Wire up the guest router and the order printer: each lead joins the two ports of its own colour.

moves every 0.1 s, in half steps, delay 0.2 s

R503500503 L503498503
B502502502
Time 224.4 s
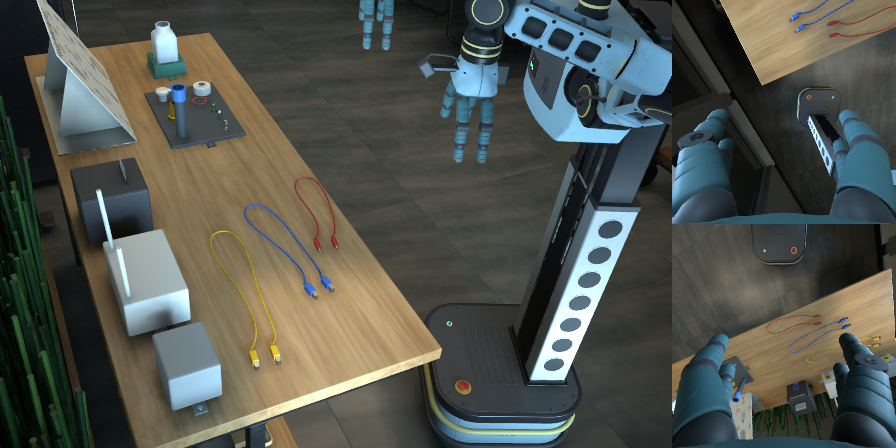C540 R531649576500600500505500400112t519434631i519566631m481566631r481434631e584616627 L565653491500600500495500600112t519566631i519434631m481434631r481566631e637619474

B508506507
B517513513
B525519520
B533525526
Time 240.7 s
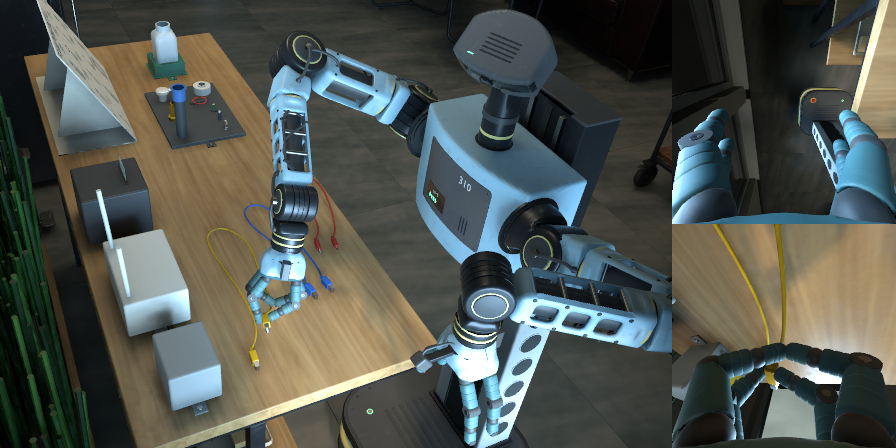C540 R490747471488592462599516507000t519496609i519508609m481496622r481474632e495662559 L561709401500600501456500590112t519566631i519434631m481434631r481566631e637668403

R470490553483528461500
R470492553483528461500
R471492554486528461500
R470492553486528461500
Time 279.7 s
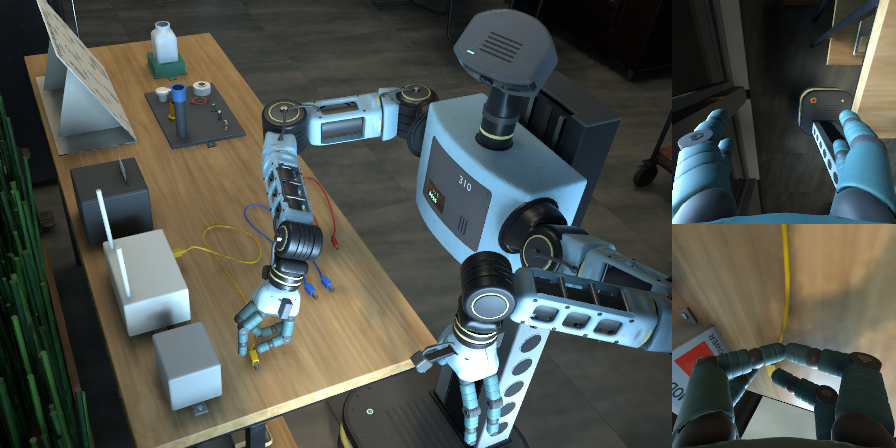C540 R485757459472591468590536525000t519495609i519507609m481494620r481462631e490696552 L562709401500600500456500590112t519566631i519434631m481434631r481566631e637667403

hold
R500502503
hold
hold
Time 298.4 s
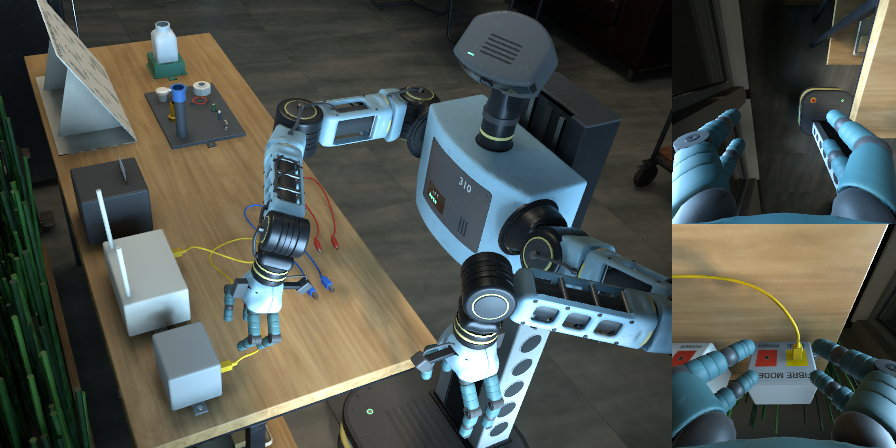C540 R479737451471595486544500410053t519465618i519535618m481535618r481464618e495683536 L562709401500600501456499590088t519552631i519447631m481447631r481553631e637668403

R506468637506500489500e478482620 Lt500496500i500504500m500504500r500496500
R504470639506500489500e486488620 Lt500496500i500504500m500504500r500496500
R506470637506500489500e495492620 Lt500495497i500504500m500504500r500496500
R504470639509500489500e503496618 Lt500495495i500504498m500504498r500496498
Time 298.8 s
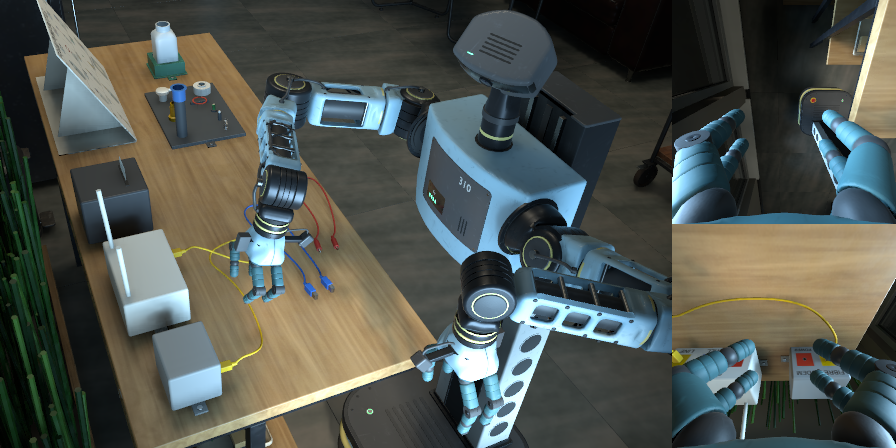C540 R479730473476596487544499410054t519465618i519535618m481535618r481464618e489680556 L562709401500600501456499590079t519547631i519452631m481452631r481549631e637668403

R504470639509502489500e512496615 Lt500495491i500504496m500505496r500496496
R504472639509502489500e520500615 Lt500495491i500505493m500505493r500495493
R506472637506500489500e529502613 Lt500495492i500505491m500505491r500495491
R504472636506500489500 Lt500494493i500505491m500505491r500495491
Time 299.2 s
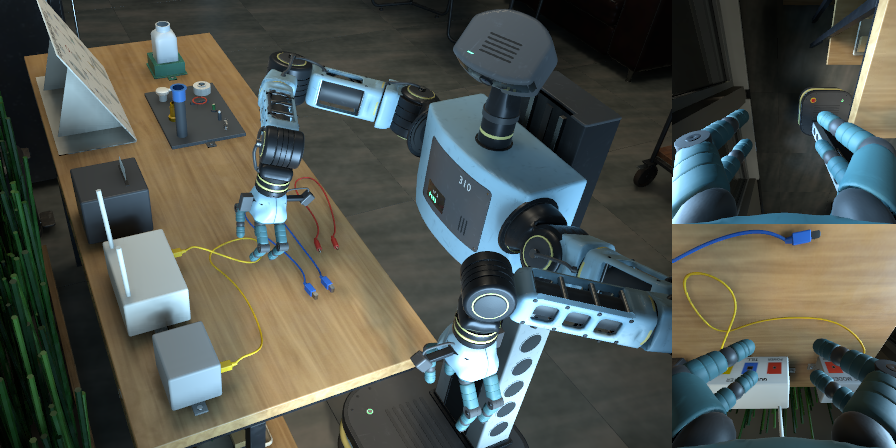C540 R480725495481598490544500410054t519465618i519535618m481535618r481464618e489679576 L562709401500600501456499590068t519541626i519456630m481456630r481544630e637668403

R503470637506500489500 Lt500493494i500505492m500505492r500494492
R504472639506500489500 Lt500493494i500506493m500506493r500493493
R506470637507500487500 Lt500494495i500507494m500507494r500493494
R506472637507500487500 Lt500496496i500507494m500507494r500493494
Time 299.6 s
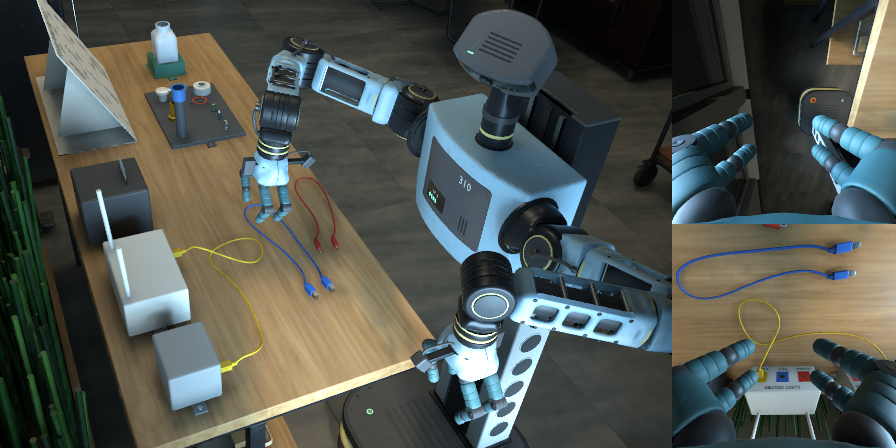C540 R481720517486599493544499410054t519465618i519535618m481535618r481464618e495680596 L562709401500600501456499590054t519533617i519463620m481463620r481537620e637668403

R504470636509500489500 Lt500497497i500506495m500506495r500494495
R504472636507500490500 Lt500497497i500504496m500504496r500496496
R506472635507502490500 Lt500497498i500503497m500503497r500497497
R505474625506502489500 Lt500496499i500503498m500503498r500497498
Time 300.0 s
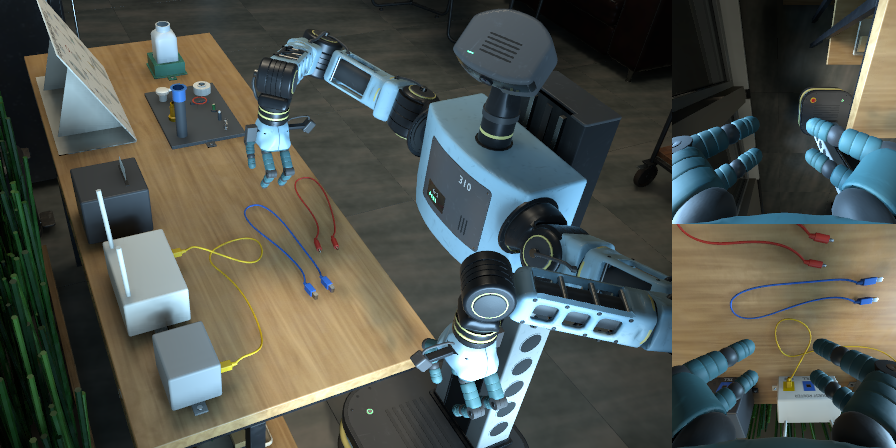C540 R481715539492600495544499410054t519465618i519535618m481535618r481464618e505683612 L562709401500600501456500590040t519527611i519471613m481471613r481529613e637668403

R505476611 Lt500495500i500503498m500503498r500497498
R504480586504500493500 Lt500495499i500503498m500503498r500497498
R504486565 Lt500495500i500503499m500503499r500497499
R502492540504500496500 Lt500495500i500504499m500504499r500496499
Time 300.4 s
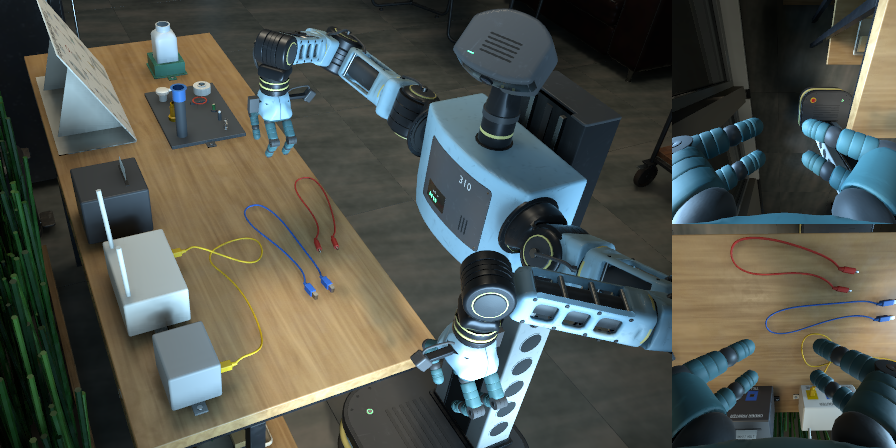C540 R482711560497600498544499410054t519465618i519535618m481535618r481464618e517686623 L562709401500600501456500590032t519522609i519474610m481474610r481526610e637668403

R502496520 Lt500495500i500505500m500505500r500495500
Lt500495500i500505500m500505500r500495500
Lt500495500i500505500m500505500r500495500
Lt500495500i500505500m500505500r500495500
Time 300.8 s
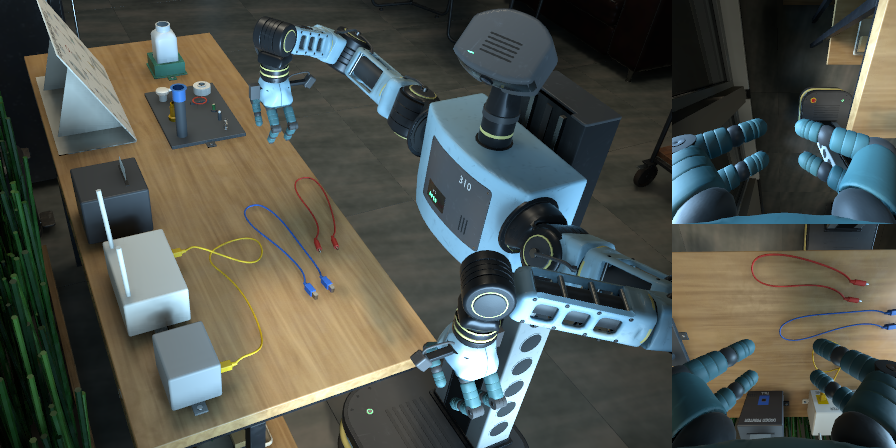C540 R482709568500600499544500410054t519465618i519535618m481535618r481464618e521687625 L562709401500600500456500590022t519516609i519478609m481478609r481522609e637668403

Lt500495500i500505500m500505500r500495500
Lt500495500i500505500m500505500r500495500
Lt500495500i500505500m500505500r500495500
L503500500t500495500i500505500m500505500r500495500
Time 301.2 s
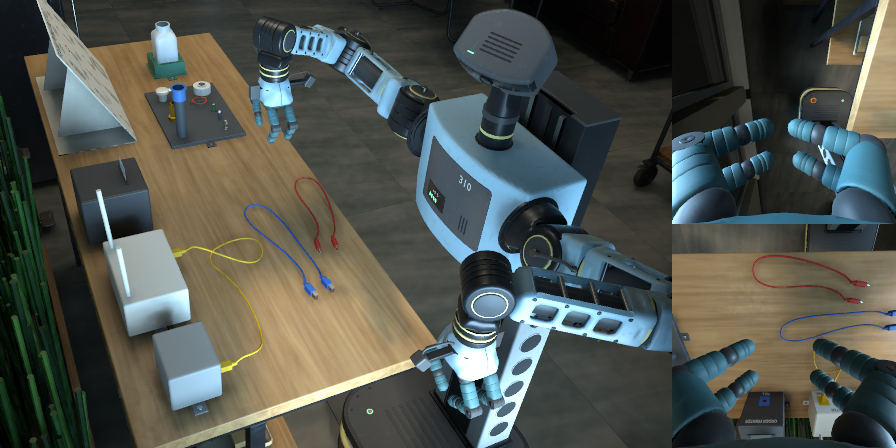C540 R482709568500600500544500410054t519465618i519535618m481535618r481464618e521687625 L562709401500600500456500590010t519510609i519484609m481484609r481516609e637668403

R503500500 Li500505500m500505500r500495500
Li500505500m500505500r500495500
Li500505500m500505500r500495500
Li500505500m500505500r500495500
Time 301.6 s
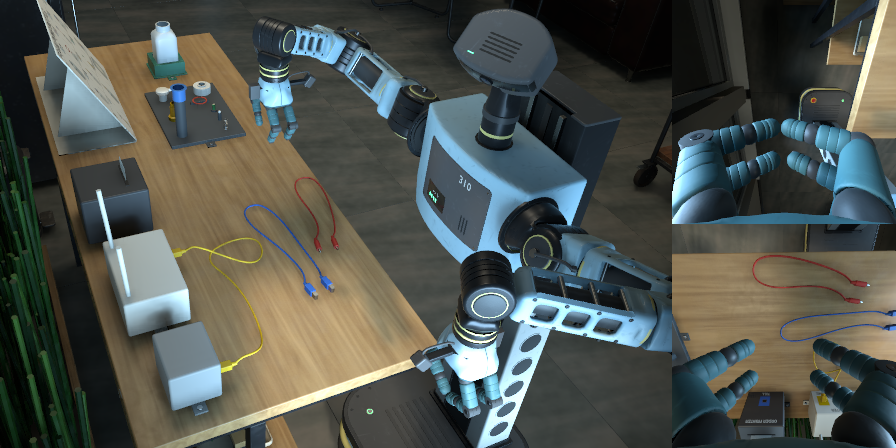C540 R482709568500600500544500410054t519465618i519535618m481535618r481464618e520687625 L562709401500600500456500590000t519505609i519489609m481490609r481510609e637668403

Lt500498499i500502498m500502499r500498499
Lt500498498i500503497m500502498r500498498
hold
L498502507503498503500
L492506518511492506500e501504499
L483512535522486509500i500502498e500508497
